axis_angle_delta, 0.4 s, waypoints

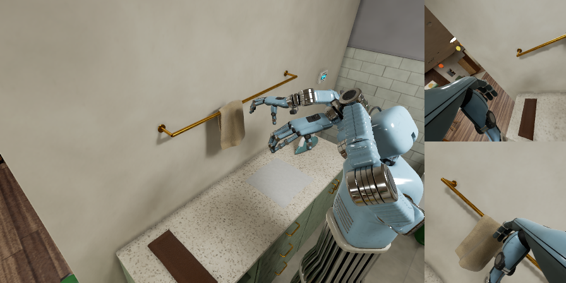R 393 -433 1522, 15 -10 -98, 81 -56 18, 108, tips 16 22 127, 25 155 128, 7 155 128, -11 156 122, -28 156 103. L 365 -25 1630, 0 0 -100, -100 0 0, 108, tips 16 -23 126, 25 -155 127, 7 -155 127, -11 -156 122, -28 -156 103. Camera 632 714 2171, 2 -82 -58, -100 -2 0

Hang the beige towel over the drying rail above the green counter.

right position: -0.5 0.6 0.7; rotation: 0.38 0.89 0.24 0.4; thumb: 0.0 0.0 0.0; index: 0.0 0.0 0.0; middle: 0.0 0.0 0.0; ring: 0.0 0.0 0.0; little: 0.0 0.0 0.0
left position: 0.0 0.0 0.0; rotation: -0.59 -0.80 -0.11 0.1
